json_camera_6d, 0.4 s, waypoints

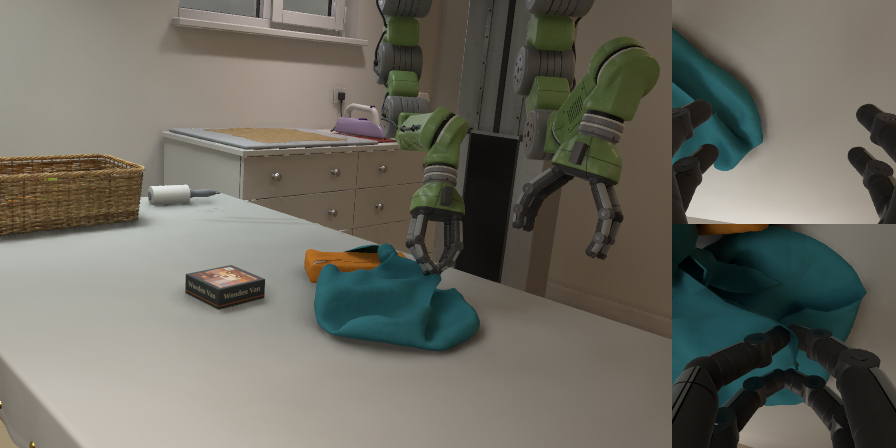R 169 76 1130, -12 97 -22, 98 15 15, 0, tips 19 -3 145, 18 8 150, -18 4 147, -18 -5 147. L 333 16 962, -32 94 14, 68 32 -66, 104, tips 18 60 147, 18 -60 147, -18 -59 146, -18 60 147. Camera 1123, 7 -97 -23
{"right": {"position": [0.169, 0.076, 1.130], "rotation": [-0.184, 0.201, 0.962, 0.976, 0.154, 0.155], "gripper": 0.000, "thumb": [0.019, -0.003, 0.145], "index": [0.018, 0.008, 0.150], "middle": [-0.018, 0.004, 0.147], "ring": [-0.018, -0.005, 0.147]}, "left": {"position": [0.333, 0.016, 0.962], "rotation": [0.666, 0.117, 0.737, 0.676, 0.323, -0.662], "gripper": 0.104, "thumb": [0.018, 0.060, 0.147], "index": [0.018, -0.060, 0.147], "middle": [-0.018, -0.059, 0.146], "ring": [-0.018, 0.060, 0.147]}}

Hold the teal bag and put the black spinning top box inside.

{"right": {"position": [0.175, 0.082, 1.134], "rotation": [-0.187, 0.208, 0.960, 0.975, 0.155, 0.156], "gripper": 0.000, "thumb": [0.018, 0.018, 0.132], "index": [0.018, -0.033, 0.120], "middle": [-0.018, -0.031, 0.122], "ring": [-0.018, 0.030, 0.122]}, "left": {"position": [0.332, 0.016, 0.962], "rotation": [0.666, 0.118, 0.737, 0.677, 0.319, -0.663], "gripper": 0.104, "thumb": [0.018, 0.060, 0.147], "index": [0.018, -0.060, 0.147], "middle": [-0.018, -0.059, 0.146], "ring": [-0.018, 0.061, 0.147]}}
